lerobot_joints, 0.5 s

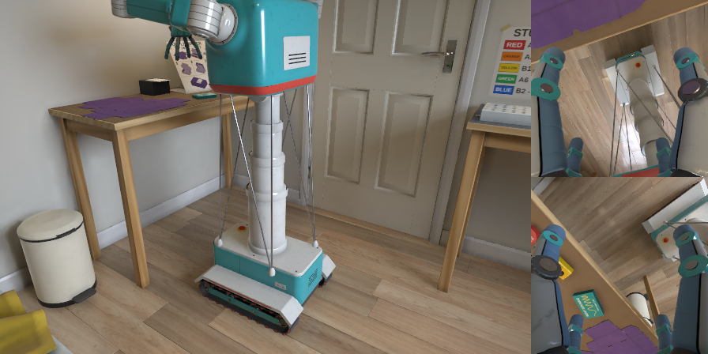R joints 55 100 -42 131 -76 88 131, 323 -381 1011, 2 -1 -100, -14 99 -1, 126, tips 0 -73 123, 72 0 123, 0 72 123, -72 0 123. L joints 97 30 -69 96 -80 94 22, 401 16 1026, 0 0 -100, 43 -90 0, 126, tips 0 73 123, 73 0 123, 0 -73 123, -73 0 123. Torso joints 426. Base. Camera -737 1162 1133, 50 -78 -38, -84 -54 0
{"right_j1.pos": 54.9, "right_j2.pos": 99.8, "right_j3.pos": -42.0, "right_j4.pos": 131.4, "right_j5.pos": -75.5, "right_j6.pos": 88.0, "right_j7.pos": 131.0, "right_grip.pos": 100, "right_thumb_x.pos": 0.0, "right_thumb_y.pos": -72.6, "right_thumb_z.pos": 123.2, "right_index_x.pos": 72.4, "right_index_y.pos": 0.0, "right_index_z.pos": 123.3, "right_middle_x.pos": 0.0, "right_middle_y.pos": 72.4, "right_middle_z.pos": 123.3, "right_ring_x.pos": -72.4, "right_ring_y.pos": 0.0, "right_ring_z.pos": 123.3, "left_j1.pos": 97.4, "left_j2.pos": 30.0, "left_j3.pos": -69.4, "left_j4.pos": 96.1, "left_j5.pos": -80.4, "left_j6.pos": 93.8, "left_j7.pos": 22.0, "left_grip.pos": 100, "left_thumb_x.pos": 0.0, "left_thumb_y.pos": 72.7, "left_thumb_z.pos": 123.1, "left_index_x.pos": 72.8, "left_index_y.pos": 0.0, "left_index_z.pos": 123.1, "left_middle_x.pos": 0.0, "left_middle_y.pos": -72.8, "left_middle_z.pos": 123.1, "left_ring_x.pos": -72.8, "left_ring_y.pos": 0.0, "left_ring_z.pos": 123.1, "t1.pos": 426.1, "forward.pos": 0.0, "left.pos": 0.0, "turn_left.pos": 0.0}

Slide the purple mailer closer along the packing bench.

{"right_j1.pos": 60.0, "right_j2.pos": 73.3, "right_j3.pos": -53.6, "right_j4.pos": 134.3, "right_j5.pos": -95.1, "right_j6.pos": 91.6, "right_j7.pos": 145.5, "right_grip.pos": 100, "right_thumb_x.pos": 0.0, "right_thumb_y.pos": -72.5, "right_thumb_z.pos": 123.2, "right_index_x.pos": 72.3, "right_index_y.pos": 0.0, "right_index_z.pos": 123.3, "right_middle_x.pos": 0.0, "right_middle_y.pos": 72.3, "right_middle_z.pos": 123.3, "right_ring_x.pos": -72.3, "right_ring_y.pos": 0.0, "right_ring_z.pos": 123.3, "left_j1.pos": 93.7, "left_j2.pos": 31.5, "left_j3.pos": -73.5, "left_j4.pos": 88.3, "left_j5.pos": -83.9, "left_j6.pos": 90.3, "left_j7.pos": 40.9, "left_grip.pos": 100, "left_thumb_x.pos": 0.0, "left_thumb_y.pos": 72.7, "left_thumb_z.pos": 123.1, "left_index_x.pos": 72.8, "left_index_y.pos": 0.0, "left_index_z.pos": 123.1, "left_middle_x.pos": 0.0, "left_middle_y.pos": -72.8, "left_middle_z.pos": 123.1, "left_ring_x.pos": -72.8, "left_ring_y.pos": 0.0, "left_ring_z.pos": 123.1, "t1.pos": 426.3, "forward.pos": 0.0, "left.pos": 0.0, "turn_left.pos": 0.0}
